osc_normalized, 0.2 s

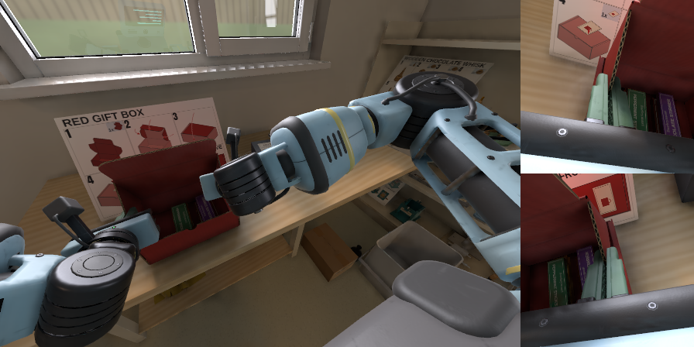R 570 -91 148, 80 1 -59, 0 -100 -3, 2. L 557 118 136, 92 6 -39, 8 -100 2, 2. Base. Head -25 39. Camera 227 -36 439, 70 -33 -63, -42 -91 0

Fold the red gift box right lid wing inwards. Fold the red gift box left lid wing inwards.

[-0.012, -0.014, -0.016, -0.032, -0.034, 0.058, 1.00, -0.013, 0.013, -0.017, 0.030, -0.042, -0.060, 0.99, 0.000, 0.000, 0.000, 0.000, 0.000]
